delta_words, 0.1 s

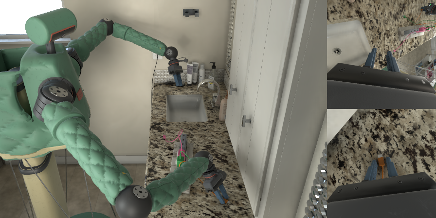R 258 1059 987, 46 82 -35, -60 -1 -80, 27. L 83 825 1739, 23 80 -55, -52 -37 -77, 30. Base. Camera 1074, -1 50 87, 100 2 0

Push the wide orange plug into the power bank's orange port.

R right 0 tipaway 0 close 27 L right 0 B500500500
